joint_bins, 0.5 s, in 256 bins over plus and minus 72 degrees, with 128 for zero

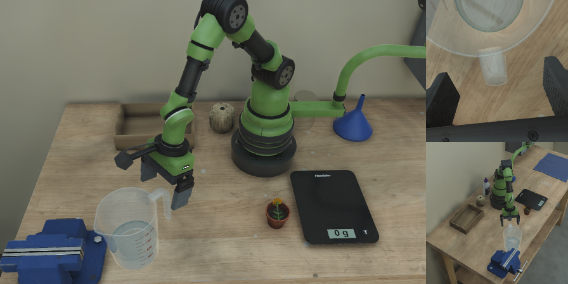R joints 47 36 114 -6 17 -1, 232 -250 138, 18 -20 -96, -75 -66 0, 94. Camera 775 -168 775, -73 3 -68, 3 100 0

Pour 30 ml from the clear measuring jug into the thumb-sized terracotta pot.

128 116 127 125 144 123 255
